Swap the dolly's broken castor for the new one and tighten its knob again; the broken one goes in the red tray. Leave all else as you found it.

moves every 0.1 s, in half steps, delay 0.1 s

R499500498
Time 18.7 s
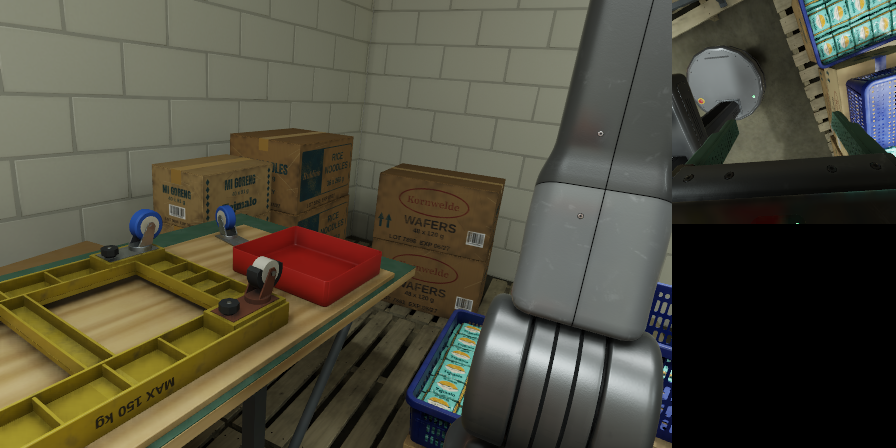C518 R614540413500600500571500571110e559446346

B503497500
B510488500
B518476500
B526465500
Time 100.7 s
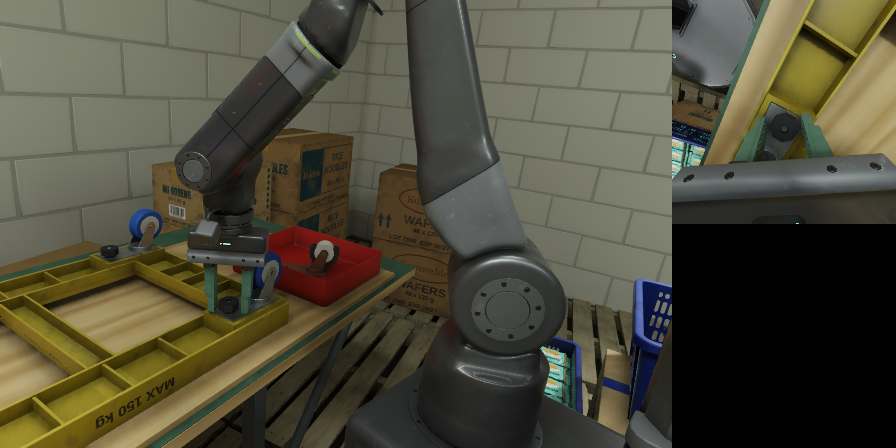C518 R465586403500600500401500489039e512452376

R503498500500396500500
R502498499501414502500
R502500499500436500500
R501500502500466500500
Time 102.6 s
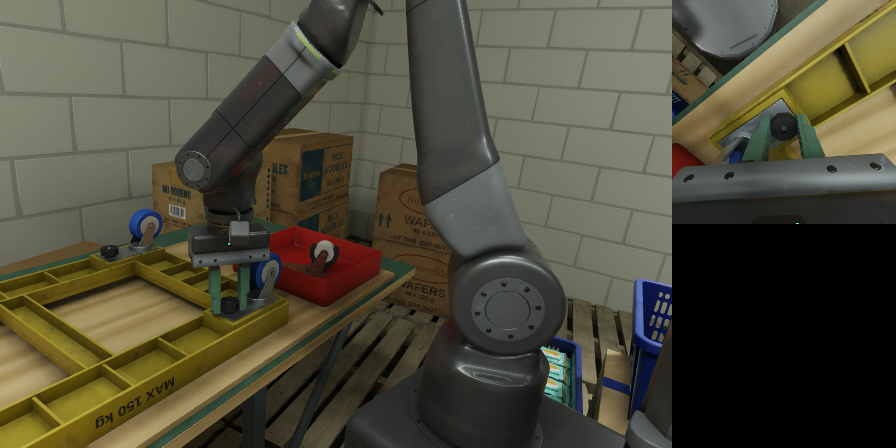C518 R465586403500600500406500465028e512452376

R502500499500606500500
R502500499500606500500
R502500499500606500500
R502500499500606500500
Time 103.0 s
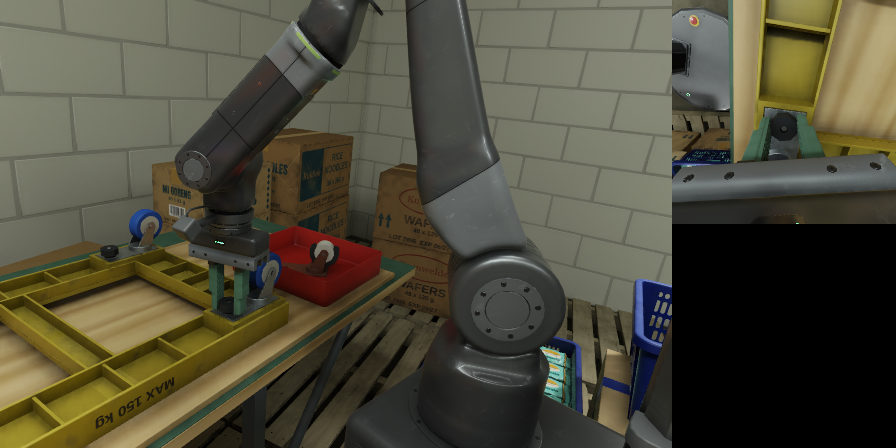C518 R465586403500600500410500544028e512452376

R502500499500606500500
R502500499500606500500
R502500499500606500500
R502500499500608500500
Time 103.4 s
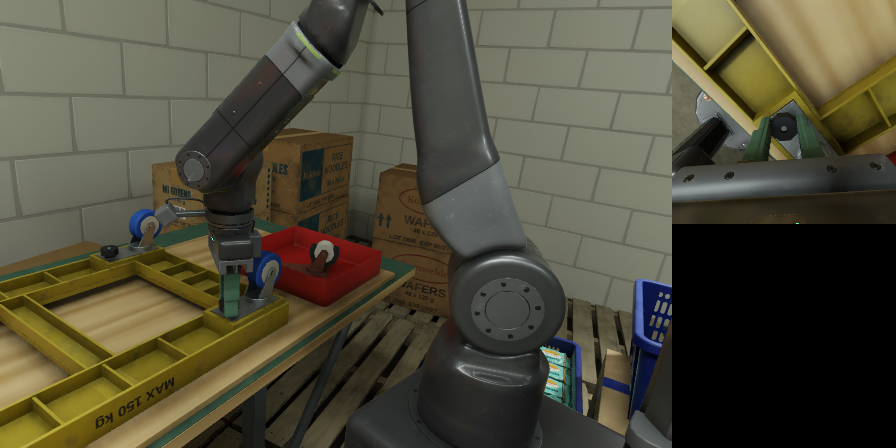C518 R465586403500600500470500596028e512452376

R502500499500608500500
R502500499500606500500
R502500499500606500500
R502500499500606500500
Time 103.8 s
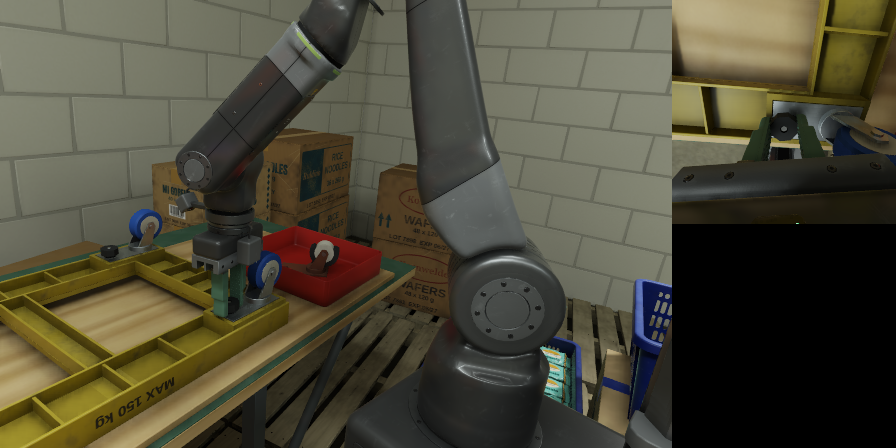C518 R465586403500600500549500587028e512452376

R502500499500606500500
R502500499500606500500
R502500499500606500500
R502500499500606500500
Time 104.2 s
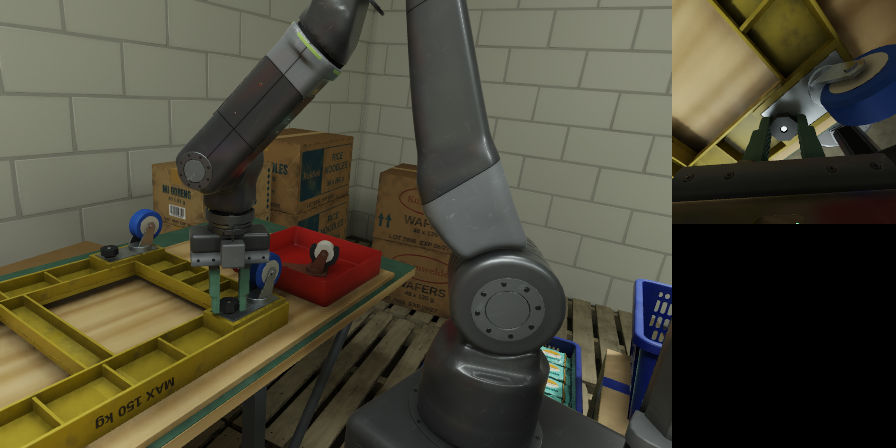C518 R465586403500600500597500524028e512452376

R502500499500606500500
R502500499500606500500
R502500499500606500500
R502500499500606500500
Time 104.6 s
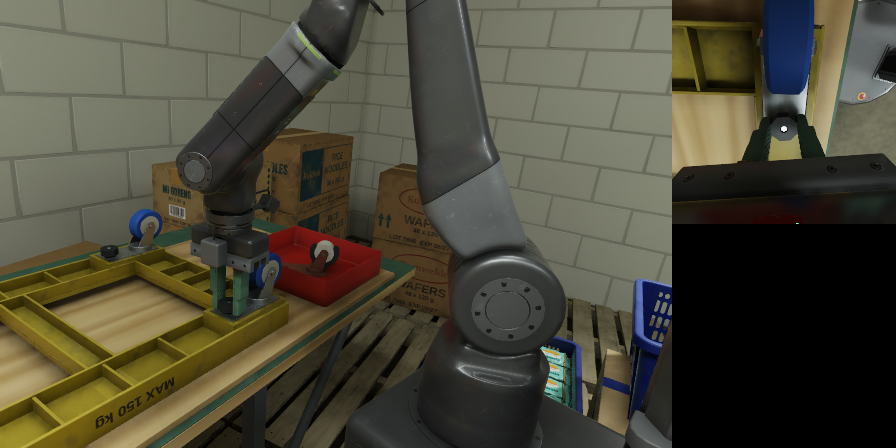C518 R465586403500600500584500446028e512452376

R502500499500604500500
R502500499500594500500
R502500499500578500511
R502500499500546500500
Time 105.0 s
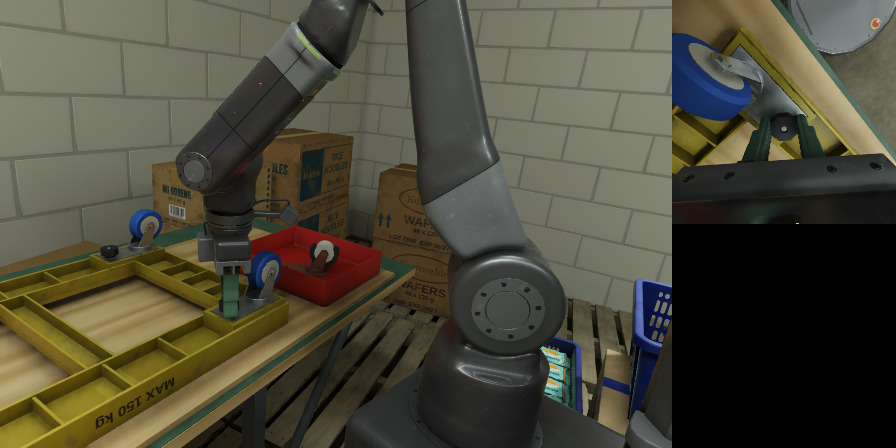C518 R465586403500600500525500403028e512452376

hold
hold
R500500500500494500500
R501498502498464501500
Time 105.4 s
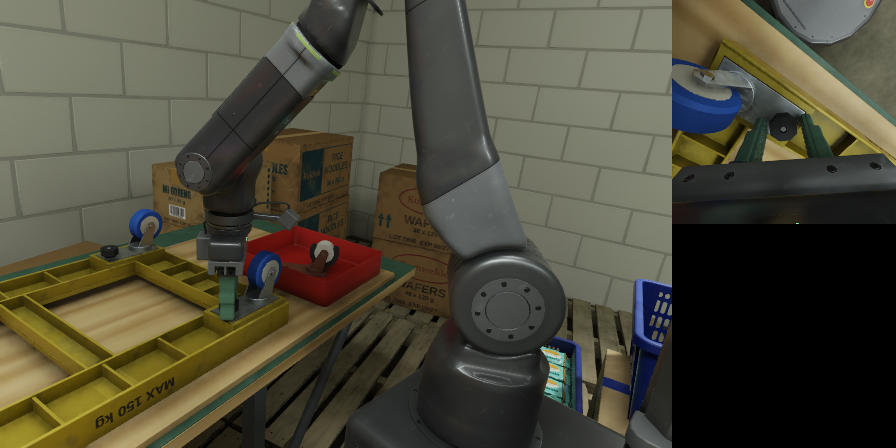C518 R465586403500600500513500401039e511452376

R503498500498430501500
R503498500500408500500
R502500499500396500500
R500500500500392500500
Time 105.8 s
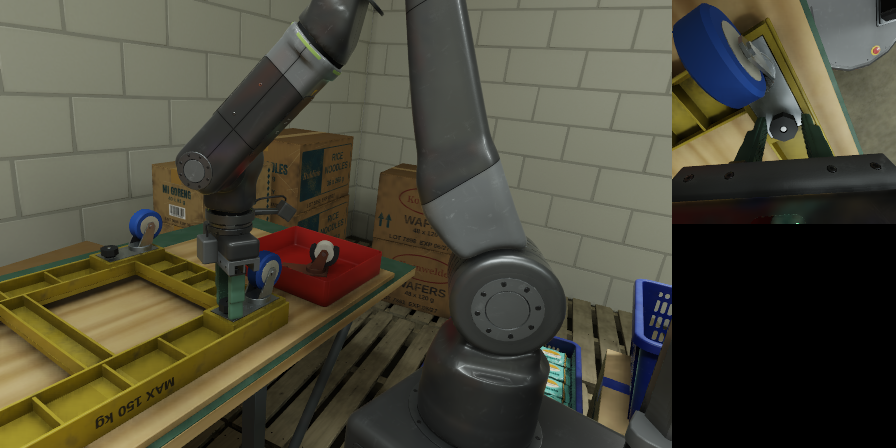C518 R465586403500600500564500423039e512452376

R500500500500392500500
R502498499500392500500
R503498500500392500500
R503500500500392500500
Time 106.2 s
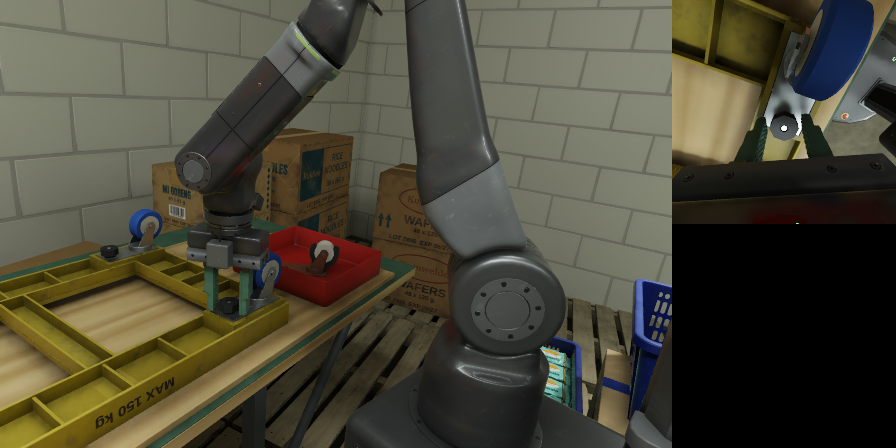C518 R465586403500600500600500495039e511452376

R501500502500394500500
R500498500500394500500
R502498499500392500500
R503500500500392500500
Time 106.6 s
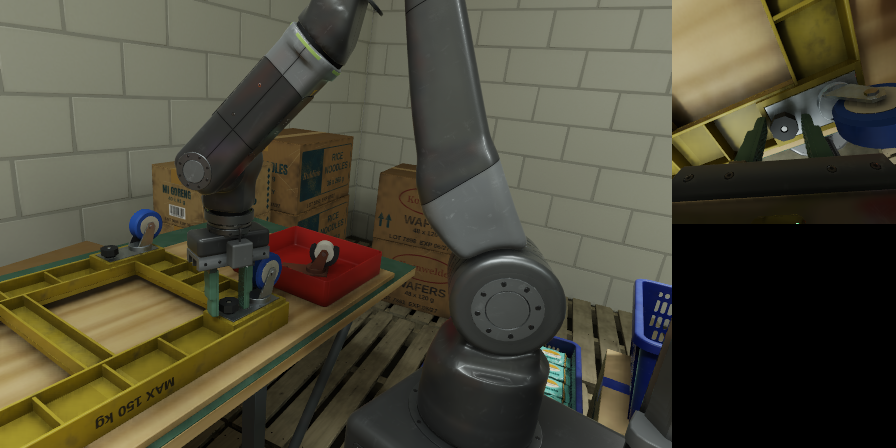C518 R465586403500600500572500570039e511452376

R503500500500392500500
R503500500500392500500
R502498499500392500500
R500498500500392500500
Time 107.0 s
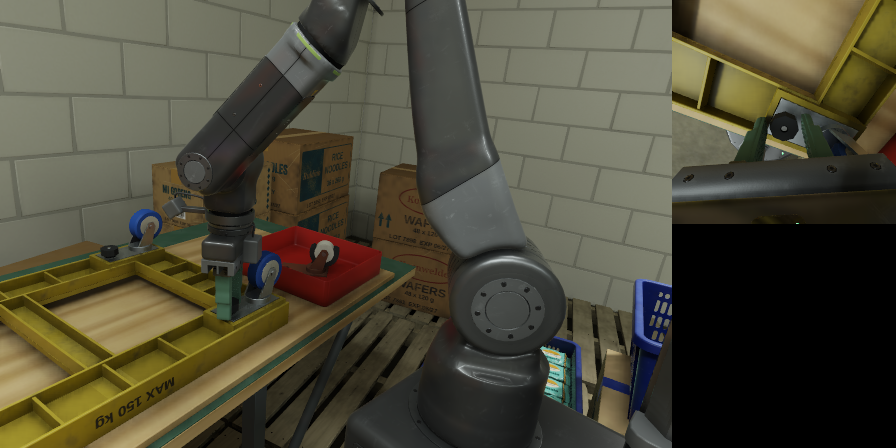C518 R465586403500600500497500600039e511452376

R500498500500392500500
R503500500500394500500
R503500500500394500500
R501500502500392500500
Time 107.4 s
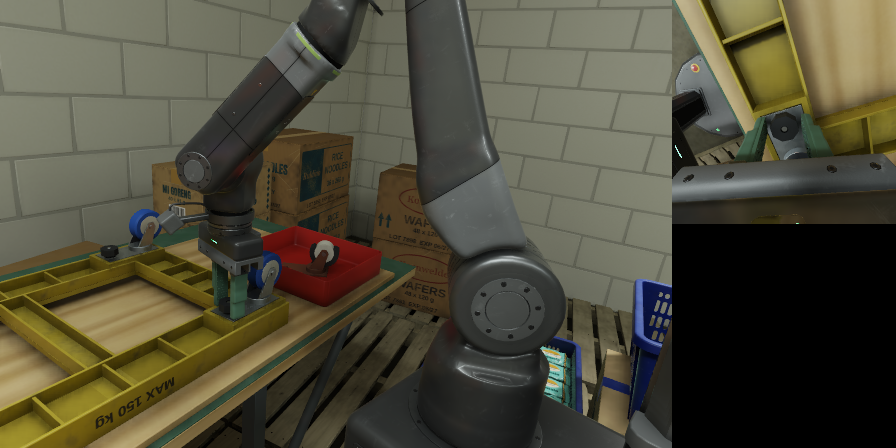C518 R465586403500600500425500566039e512452376

R500498500500392500500
R502498499500392500500
R502500499500392500500
R503500500500392500500
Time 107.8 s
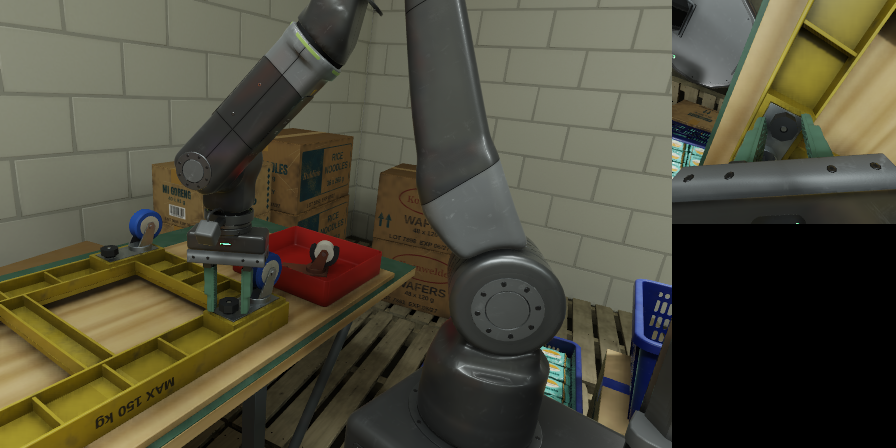C518 R465586403500600500401500489039e511452376

R501498502500396500500
R503498500500414500500
R502500499498436501500
R502500499498466501500
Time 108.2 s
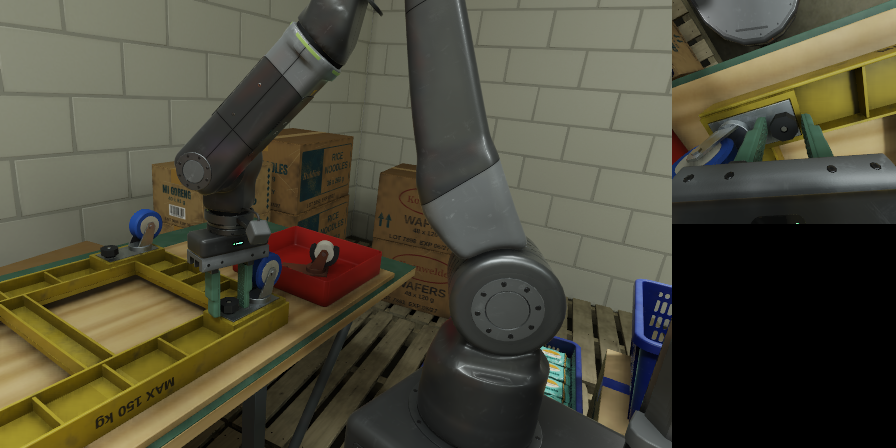C518 R465586403500600500431500427039e511452376

R501498502500490500500
hold
R502500499500500500460
R502500499
hold
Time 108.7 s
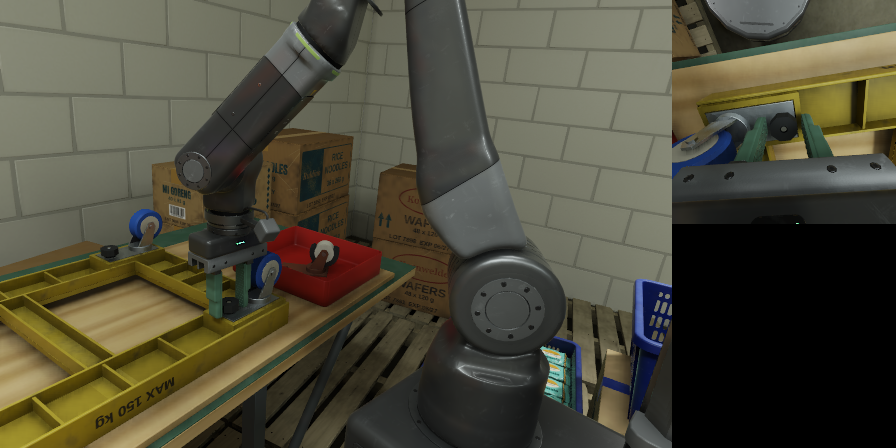C518 R465586403500600500439500421039e511452376

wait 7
R500500500
hold
hold
R500500500501536502500
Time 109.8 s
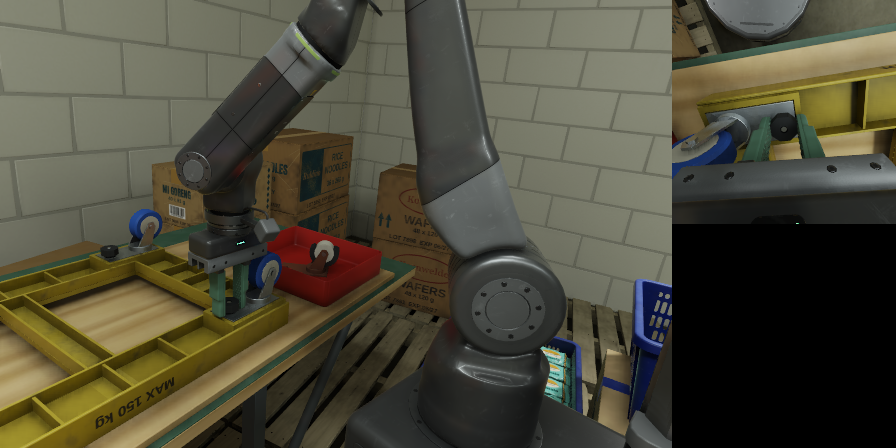C518 R465586403500600500439500421028e511452376

R500500500501574502500
R500500500500594500500
R500500500500602500500
R500500500501606502500
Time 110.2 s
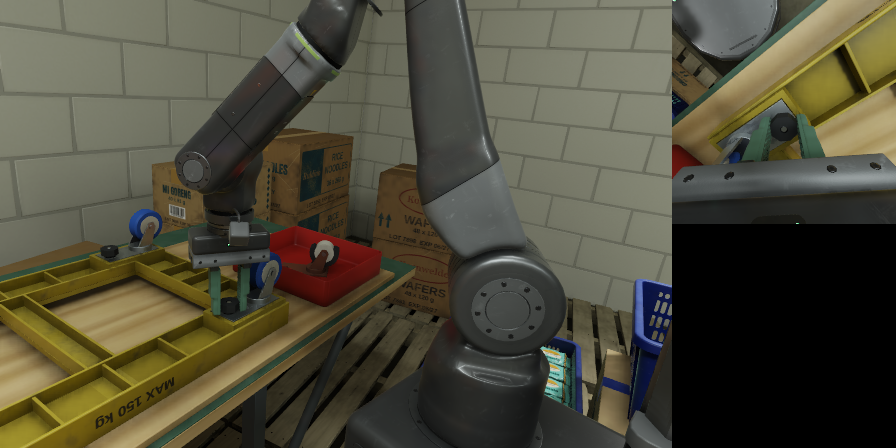C518 R465586403500600500406500466028e511452376

R500500500500606500500
R500500500500606500500
R500500500502606499500
R500500500500606500500
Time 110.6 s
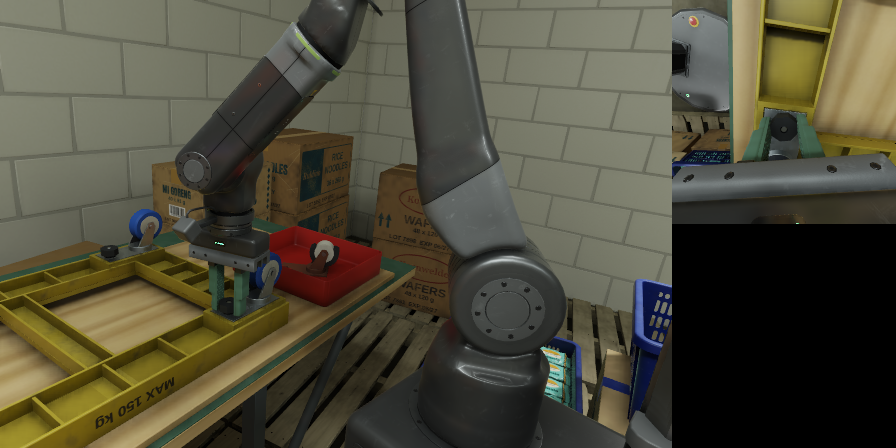C518 R465586403500600500410500545028e511452376

R500500500500606500500
R500500500502608499500
R500500500500608500500
R500500500500606500500
